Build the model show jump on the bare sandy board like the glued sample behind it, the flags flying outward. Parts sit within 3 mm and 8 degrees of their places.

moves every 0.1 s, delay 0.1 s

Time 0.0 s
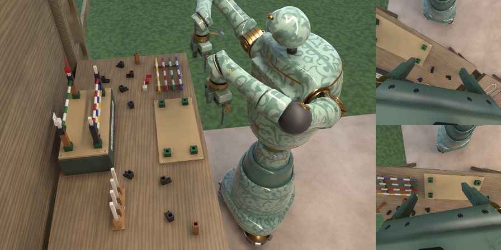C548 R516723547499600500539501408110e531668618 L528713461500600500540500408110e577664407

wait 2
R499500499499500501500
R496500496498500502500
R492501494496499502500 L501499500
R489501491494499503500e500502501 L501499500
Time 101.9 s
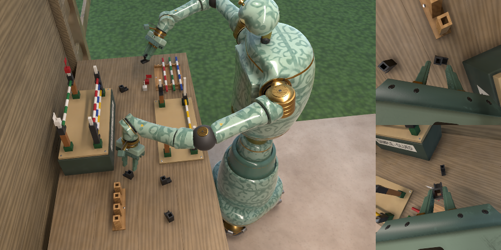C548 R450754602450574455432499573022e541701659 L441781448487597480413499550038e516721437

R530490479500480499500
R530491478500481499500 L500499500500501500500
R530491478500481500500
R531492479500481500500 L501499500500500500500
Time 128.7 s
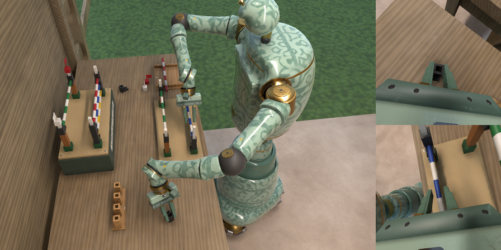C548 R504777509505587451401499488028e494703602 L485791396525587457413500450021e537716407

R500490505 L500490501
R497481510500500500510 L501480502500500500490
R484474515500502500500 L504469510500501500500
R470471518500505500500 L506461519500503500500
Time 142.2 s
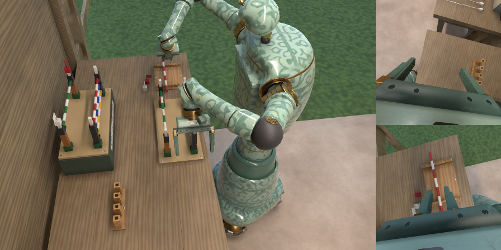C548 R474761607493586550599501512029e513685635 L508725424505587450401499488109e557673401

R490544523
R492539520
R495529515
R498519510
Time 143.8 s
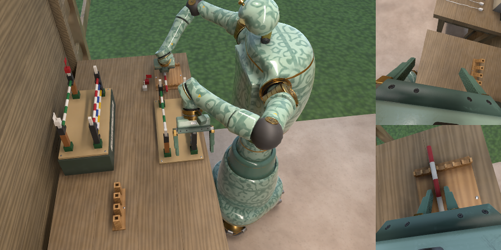C548 R469791623493586551599501512029e512701638 L508725424505587450401499488109e557673401

hold
R500499500500500500478
hold
hold
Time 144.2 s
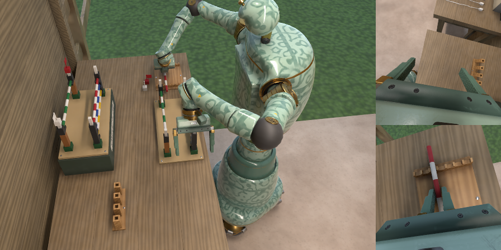C548 R469791623493586551599501512011e512701638 L508725424505587450401499488109e557673401

hold
R501498499
R501489499
R501478498
R504466491
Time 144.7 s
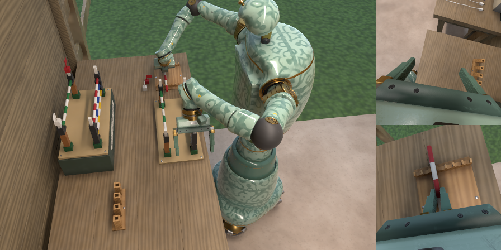C548 R469789623493586551599501512011e513700639 L508725424505587450401499488109e557673401

R507458481
R510455474
R511457470e497474490
R512458467e495472486
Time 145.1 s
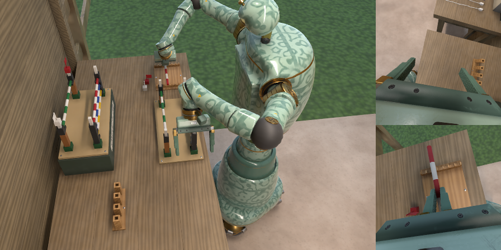C548 R472770614493586551599501512011e514689638 L508725424505587450401499488109e557673401

R513460465
R514464462
R515467458
R516471455
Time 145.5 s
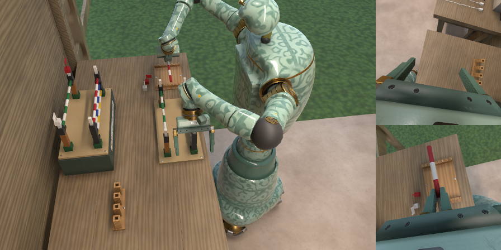C548 R476756601493586551599501512011e512681632 L508725424505587450401499488109e557673401

R516476454
R517481452
R518485450
R518490449
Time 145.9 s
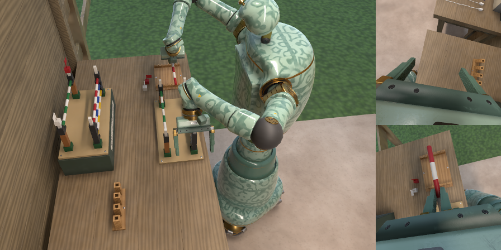C548 R484744578493586551599501512011e504673614 L508725424505587450401499488109e557673401

R518494449
R519498448
R519500448
R519501447
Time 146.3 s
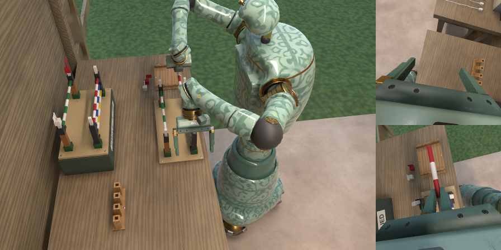C548 R491742556493586551599501512011e499674594 L508725424505587450401499488109e557673401

R519503447
R519505448
R518508451
R513520465
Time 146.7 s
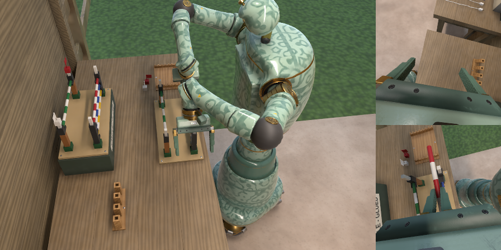C548 R498743536493586551599501512011e498676577 L508725424505587450401499488109e557673401

R507532480
R503532492
R501523498
R501512500499500500500
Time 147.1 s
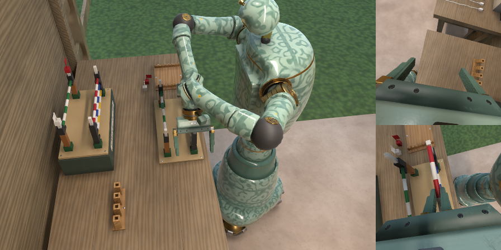C548 R501755526493586551599501512011e497686566 L508725424505587450401499488109e557673401

hold
hold
hold
R500503501
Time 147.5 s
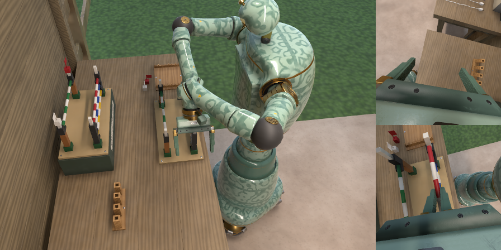C548 R501757525493586550599501512011e497687566 L508725424505587450401499488109e557673401

R500507502
R500507502
R501505501
R501504500
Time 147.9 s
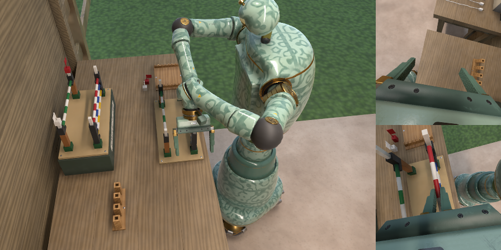C548 R501760526493586550599501512011e497689567 L508725424505587450401499488109e557673401

R501504500
hold
hold
hold
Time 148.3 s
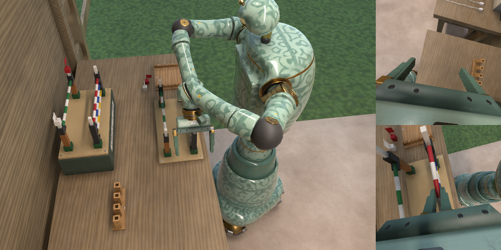C548 R501761526493586550599501512011e497690566 L508725424505587450401499488109e557673401

R500508500499499500500
R500515500
R500516500
R500513500500500500517
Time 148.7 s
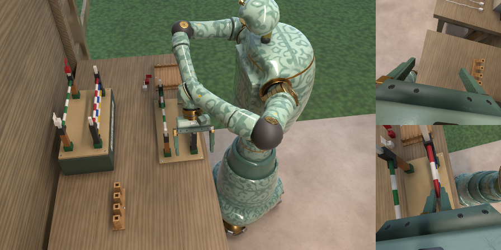C548 R501765526493587549599501513011e496692566 L508725424505587450401499488109e557673401

R501507500
hold
hold
R500498499
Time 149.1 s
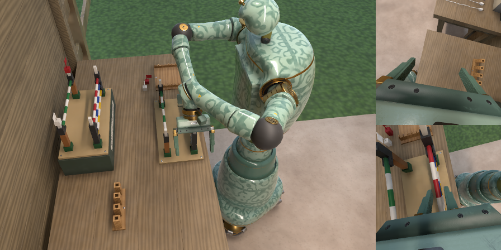C548 R501768526492587549599501513028e496695566 L508725424505587450401499488109e557673401

R501490495
R500482494500499500510
R493477506500496500500
R485476521500491500500
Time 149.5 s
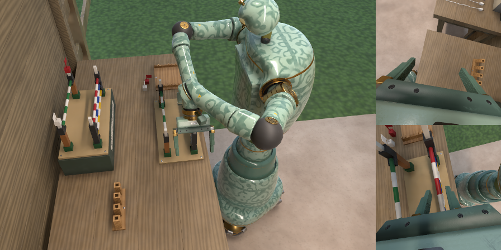C548 R501763524492587549599501514038e497692565 L508725423505587450401499488109e557673401

R480482531500486500500
R479490534500483500500
R479495534500482500500
R479496534501481500500
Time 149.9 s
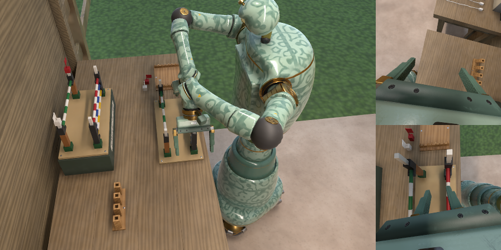C548 R492756538482587546594501535038e496683577 L508725424505587450401499488109e557673401

R480497534501481501500
R480498534500482501500
R480499534500482500500
R479500534500482500500
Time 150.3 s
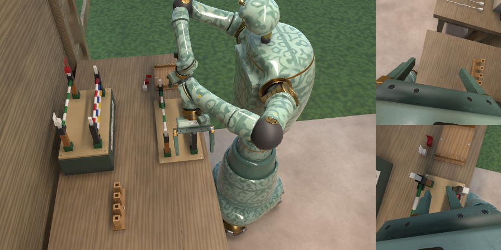C548 R482755555468586538578501563038e498677599 L508725424505587450401499488109e557673401

R480502533500481500500
R480504533500481500500
R480506533500482500500
R481507532500482501500
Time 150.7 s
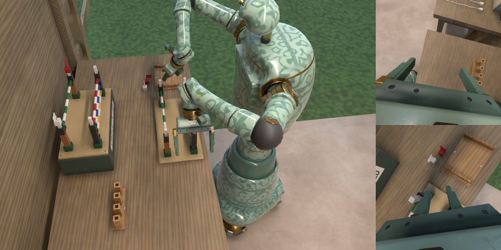C548 R474757569459587528557501582038e504678618 L508725424505587450401499488109e557673401

R481509532500481501500
R482511531500481500500
R482512530500482500500
R482513529500482501500e524523536
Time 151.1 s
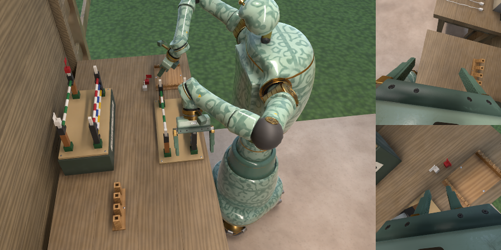C548 R465762583453587515531500595038e514683636 L508725424505587450401499488109e557673401

R482516530500481501500e527530537
R483518530500482501500e527532532 Le500500500
R483519529500484501500e523527523
R482520527500486501500
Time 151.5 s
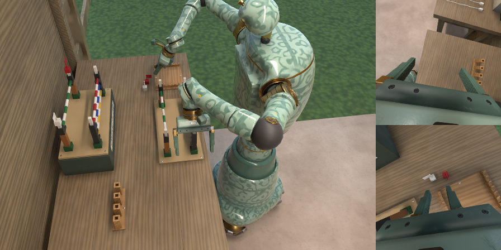C548 R458770596450586503505500600038e525696649 L508725424505587450401499488109e557673401

R486518519500491500500
R490514511
R495507504
hold
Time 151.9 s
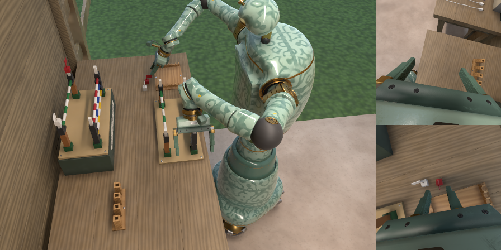C548 R453776602450587499497500600038e526699651 L508725424505587450401499488109e557673401

hold
R497507499
R493514500
R490520500
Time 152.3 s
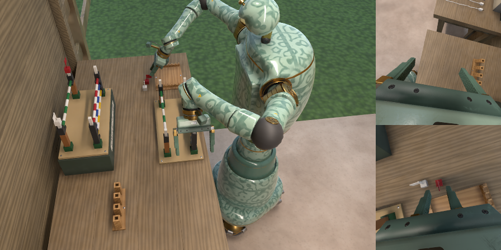C548 R452779602450587499497500600038e525700649 L508725424505587450401499488109e557673401

R488524500501500501500
R487526499
R488524500
R491518500
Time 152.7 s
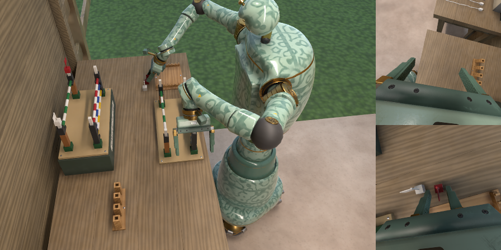C548 R447789602449586500497498600038e520703646 L508725424505587450401499488109e557673401

R494512500
R497506500
hold
hold
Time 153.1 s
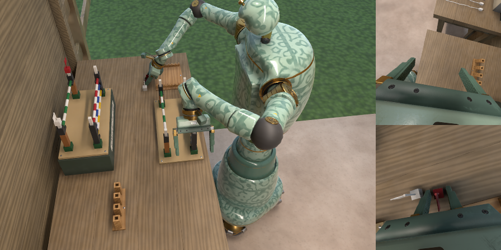C548 R444794602449586500497498600038e517707643 L508725424505587450401499488109e557673401

R501499500500501500476
hold
hold
hold
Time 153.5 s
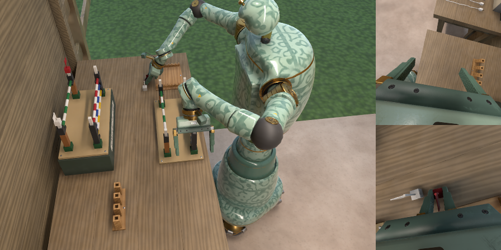C548 R445794602449586500498498600022e517707643 L508725424505587450401499488109e557673401

R500498500
R500490500e501492501
R501480498500499500490e503487503
R504474493500494500500
R506473488500489500500
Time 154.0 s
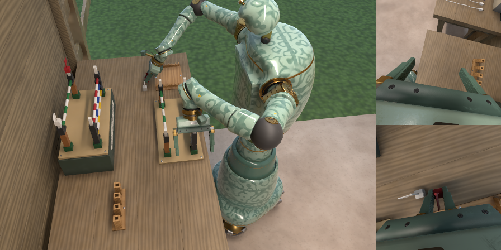C548 R445788601449586499496499600022e518704644 L508725424505587450401499488109e557673401

R507476486500485500500e510495509
R507480486500482500500
R507483486500481500500
R507483485500482500500
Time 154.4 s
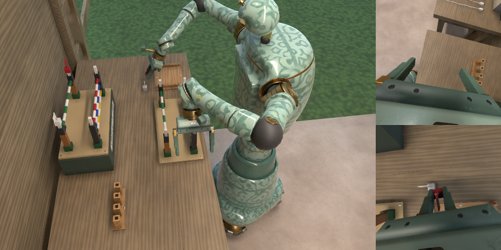C548 R448778595451586486469498595022e522700648 L508725424505587450401499488109e557673401

R507484485500482500500
R508484485500482499500
R508484485500481499500
R508485485500481500500
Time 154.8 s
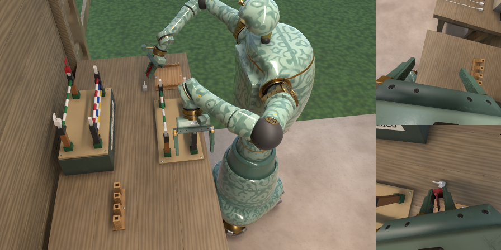C548 R451771588458587474445498583022e524697649 L508725424505587450401499488109e557673401

R509485485499481500500
R509485485499482500500
R509485485500482500500e497491497
R509485484500481500500e496491496
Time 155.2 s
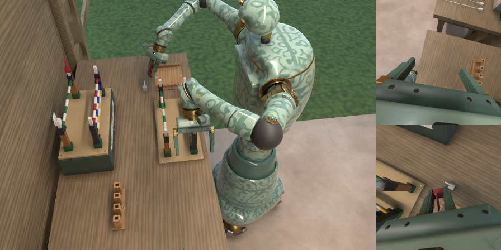C548 R454765582465587464426499568022e524696649 L508725424505587450401499488109e557673401

R509485484500481500500
R510485485500482500500
R510486486500482500500
R510486485500481500500
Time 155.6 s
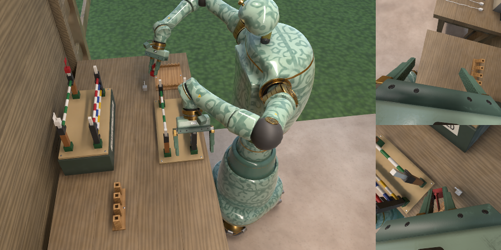C548 R459758575478587455409498541022e522693647 L508725424505587450401499488109e557673401

R510486485500482500500
R510486485500482500500
R510486485500482500500
R510486485500482500500
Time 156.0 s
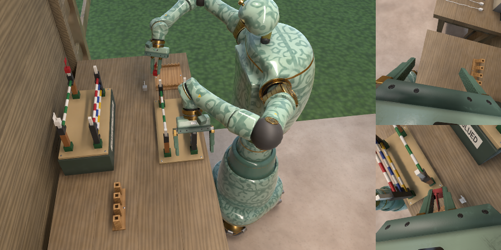C548 R463752568491587451401499515022e519691644 L508725424505587450401499488109e557673401

R510486485500482499500
R510486485500483499500
R510488486500487500500
R507491489500493500500
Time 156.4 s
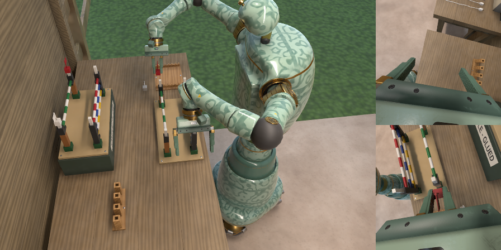C548 R467747561504587451400499491022e515688639 L508725424505587450401499488109e557673401

R504495494500497500500
R502498498
hold
hold
R501501491
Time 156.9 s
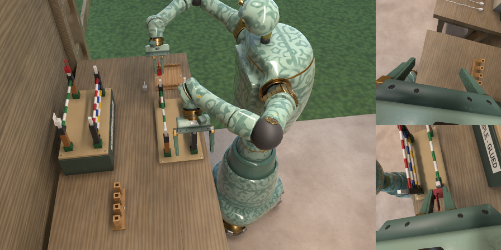C548 R468745560505587451401499488022e514688638 L508725424505587450401499488109e557673401

R502502483
R502504484e494497492
R502506488
R502505494
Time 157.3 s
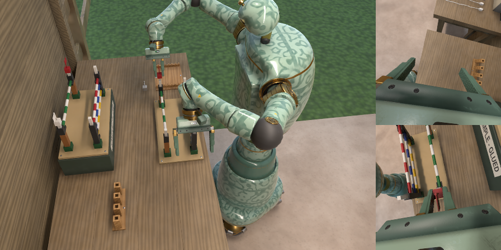C548 R468747554505587452401499488022e512687635 L508725423505587450401499488109e557673401

R501505498
R500504500
R500504500
hold
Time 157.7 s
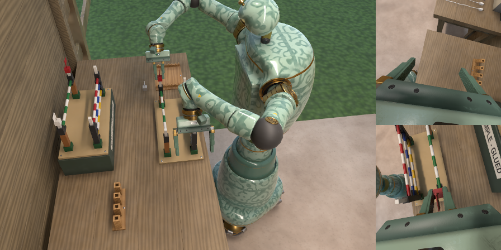C548 R468749553505587451401499488022e511688634 L508725424505587450401499488109e557673401

hold
hold
R501503500
R501507500
R501508500
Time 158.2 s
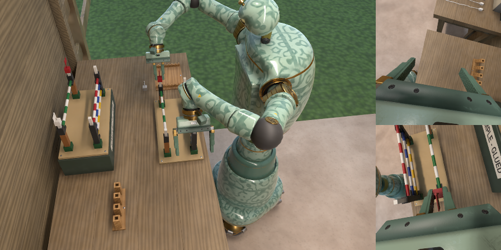C548 R468751553505587451401499488022e511689634 L508725424505587450401499488109e557673401

R501506500500500500516
R501503500
hold
hold
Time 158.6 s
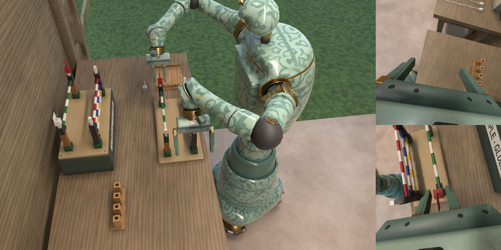C548 R469753553505587451401499488038e510690634 L508725424505587450401499488109e557673401

R500498501
R499491505
R499481510
R499469517
R496464524
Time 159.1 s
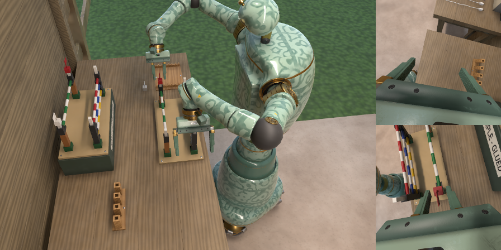C548 R468747556505587451401499488038e513687637 L508725424505587450401499488109e557673401

R488484531
R480510536
R476525537e500510503
R476531536
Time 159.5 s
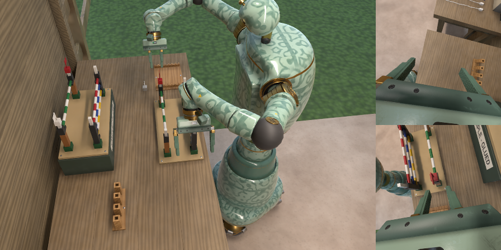C548 R462744570505587451401500488038e516689640 L508725424505587450401499488109e557673401

R477533534
R478533534
R477533533
R477534533
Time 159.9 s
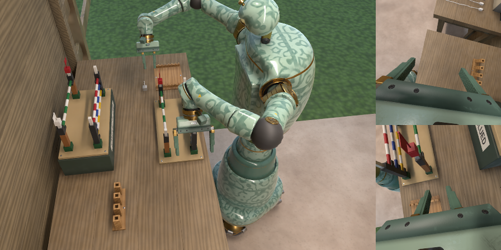C548 R452759585506587451401500488038e513696639 L508725424505587450401499488109e557673401

R480534529
R483533525500501501500
R489526514
R494518504
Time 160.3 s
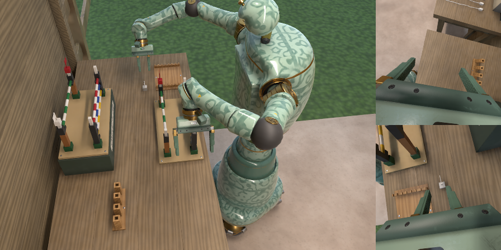C548 R444773598506587451401500488038e509704635 L508725424505587450401499488109e557673401

R498510499
hold
hold
hold
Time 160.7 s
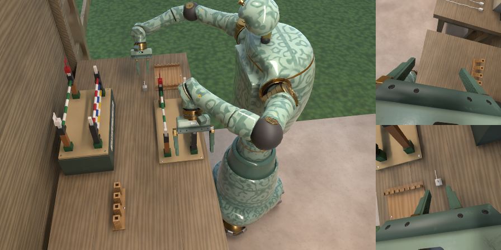C548 R443777597505587452401500489038e508705633 L508725424505587450401499488109e557673401

R501506496
R501514492
R501521489
R502524487501500500500
